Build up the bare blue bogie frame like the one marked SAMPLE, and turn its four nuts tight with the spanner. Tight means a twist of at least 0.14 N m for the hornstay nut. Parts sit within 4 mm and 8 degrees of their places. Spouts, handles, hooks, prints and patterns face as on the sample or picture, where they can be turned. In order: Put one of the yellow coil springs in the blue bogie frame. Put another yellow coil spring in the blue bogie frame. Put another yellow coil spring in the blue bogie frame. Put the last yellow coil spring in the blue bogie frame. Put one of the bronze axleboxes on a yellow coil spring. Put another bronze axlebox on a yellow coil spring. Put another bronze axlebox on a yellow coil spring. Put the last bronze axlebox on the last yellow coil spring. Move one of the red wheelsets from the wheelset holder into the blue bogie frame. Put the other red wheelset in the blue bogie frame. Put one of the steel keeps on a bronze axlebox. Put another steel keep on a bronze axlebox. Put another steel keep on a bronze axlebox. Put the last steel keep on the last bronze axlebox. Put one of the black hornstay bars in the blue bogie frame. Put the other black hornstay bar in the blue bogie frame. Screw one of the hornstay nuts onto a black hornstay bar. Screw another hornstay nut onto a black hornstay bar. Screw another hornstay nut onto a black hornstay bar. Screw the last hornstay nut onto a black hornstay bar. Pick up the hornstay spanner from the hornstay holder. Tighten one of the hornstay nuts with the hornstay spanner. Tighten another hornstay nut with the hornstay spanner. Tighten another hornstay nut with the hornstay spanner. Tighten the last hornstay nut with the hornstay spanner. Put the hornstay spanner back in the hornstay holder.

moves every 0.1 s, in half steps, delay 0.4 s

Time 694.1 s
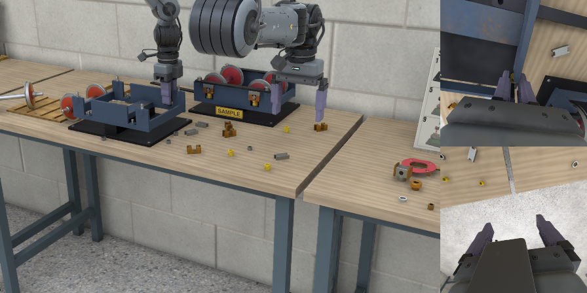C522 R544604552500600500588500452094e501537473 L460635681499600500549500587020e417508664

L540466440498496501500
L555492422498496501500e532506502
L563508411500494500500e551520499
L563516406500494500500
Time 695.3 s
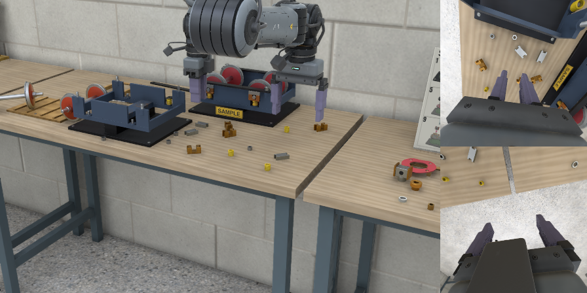C522 R544604552500600500588500452094e502536473 L488625639499600500539500592028e434511662

L555542422500494500500e566542448
L542550437500494500500e549542447
L526546458e531532458
L512532483
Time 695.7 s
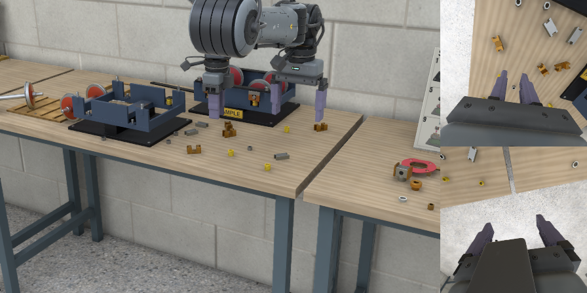C522 R544604552500600500588500452094e502537473 L501631619500600500535500594028e449521652

L502518499
L499508503
L500504500
L500502500
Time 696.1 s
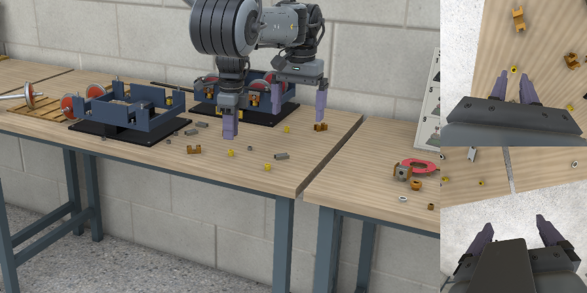C522 R544604552500600500588500452094e502537473 L508641609499600500532501595028e457528643

hold
hold
L500514500
L503530501
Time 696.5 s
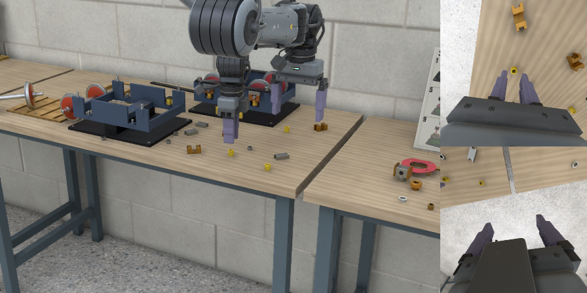C522 R544604552500600500588500452094e501537473 L508642609500600500532500595028e457529642

L502540499
L500538500501500497500
L498530501
L499518503500500500483
L502510499
